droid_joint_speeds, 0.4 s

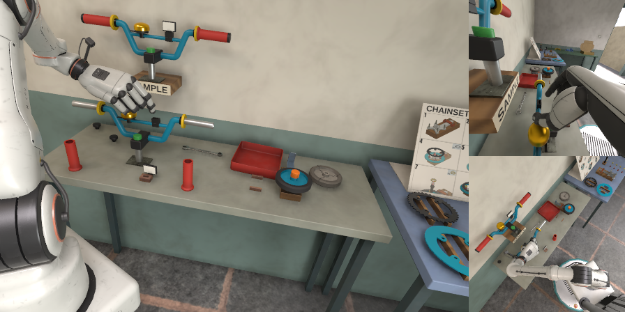R joints -55 29 91 -89 110 127, 564 309 996, 54 -17 -83, 8 -96 25, 35, tips 30 28 177, 21 106 178, 9 62 106, -14 57 94, -31 56 85. Torso joints 463. Base. Camera -29 -403 1377, 74 42 -52, 55 -83 10

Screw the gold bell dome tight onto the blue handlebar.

[-0.09, -0.29, 0.24, 0.34, -0.38, 0.20, 0.75, -0.003, -0.003, -0.001, 0.000, 0.000, 0.000, 0.000, 0.000, 0.000, 0.000, 0.000, 0.000, 0.000, 0.000, 0.000, 0.000, -0.001, -0.001, -0.001]
